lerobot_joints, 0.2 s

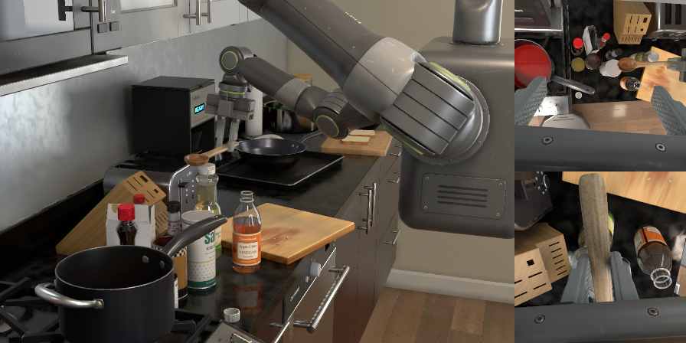R joints 53 42 55 39 -108 -99, 651 -479 265, 11 9 -99, -99 0 -11, 20. L joints 121 -7 27 26 -113 37, 603 -128 669, 37 -17 -92, -10 -99 14, 110. Torso joints 918. Camera -4 1257 706, 30 -92 -26, -95 -32 1
{"right_j1.pos": 53.4, "right_j2.pos": 41.8, "right_j3.pos": 54.5, "right_j4.pos": 38.5, "right_j5.pos": -108.1, "right_j6.pos": -99.0, "right_grip.pos": 18, "left_j1.pos": 121.0, "left_j2.pos": -6.8, "left_j3.pos": 27.4, "left_j4.pos": 26.2, "left_j5.pos": -113.1, "left_j6.pos": 37.3, "left_grip.pos": 100, "t1.pos": 917.8}

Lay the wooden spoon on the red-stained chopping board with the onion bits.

{"right_j1.pos": 50.2, "right_j2.pos": 46.3, "right_j3.pos": 53.6, "right_j4.pos": 41.2, "right_j5.pos": -108.5, "right_j6.pos": -98.8, "right_grip.pos": 0, "left_j1.pos": 120.9, "left_j2.pos": -6.7, "left_j3.pos": 27.6, "left_j4.pos": 26.2, "left_j5.pos": -113.2, "left_j6.pos": 37.3, "left_grip.pos": 100, "t1.pos": 917.8}
